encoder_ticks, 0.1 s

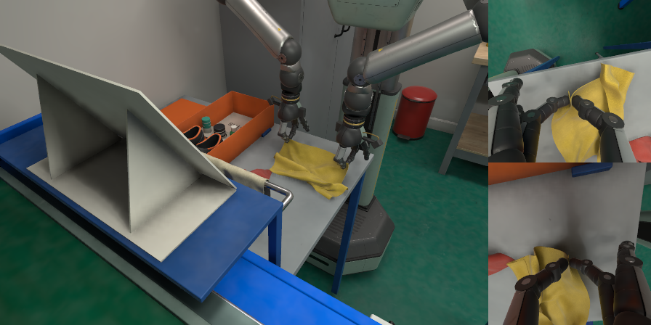R joints 88 22 -124 109 -58 -13 -2, 412 -106 58, 0 0 -100, -100 8 0, 0, tips 0 -11 143, 23 84 143, 0 7 145, -23 87 141. L joints 85 25 -120 104 -59 -11 -29, 440 117 54, 0 -1 -100, 97 -26 0, 0, tips 0 11 143, 23 -79 145, 0 -6 144, -23 -84 143. Torso joints 887. Base. Camera 1274 372 711, -62 -49 -61, -59 80 -5
3048,2299,639,3290,1393,1900,2029,0,0,-11,143,23,84,143,0,7,145,-23,87,141,3017,2336,685,3232,1374,1917,1723,0,0,11,143,23,-79,145,0,-6,144,-23,-84,143,887,0,0,2048

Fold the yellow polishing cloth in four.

3062,2304,645,3304,1383,1908,2031,0,0,-7,142,23,89,139,0,-1,141,-23,90,139,3028,2343,698,3254,1356,1920,1762,0,0,6,141,23,-79,145,0,1,141,-23,-88,140,887,0,0,2048
